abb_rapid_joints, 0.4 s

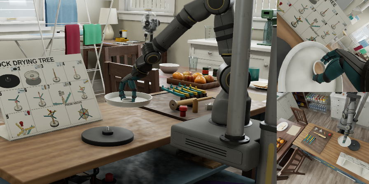R joints -42 7 -21 129 -47 14 63, 452 124 116, 0 0 -100, 100 1 0, 44, tips 12 10 105, 18 66 105, 3 66 105. Torso joints 522. Base. Camera -724 1235 495, 69 -69 -21, -70 -71 2
MoveAbsJ [-41.7,6.7,-21.3,128.8,-46.5,13.9,63.3], vmax, fine, tool0;
g_MoveTo 43.5;
Set_thumb [11.8,9.8,104.7];
Set_index [17.6,66.0,105.5];
Set_middle [3.0,65.9,105.2];
Set_torso [522.3];
Set_base [0.0,0.0,0.0];

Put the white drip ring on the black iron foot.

MoveAbsJ [-60.7,14.0,-23.1,127.8,-63.0,13.0,87.9], vmax, fine, tool0;
g_MoveTo 28.5;
Set_thumb [12.1,24.2,103.4];
Set_index [17.1,57.2,104.4];
Set_middle [3.4,60.0,104.1];
Set_base [0.0,0.1,0.0];
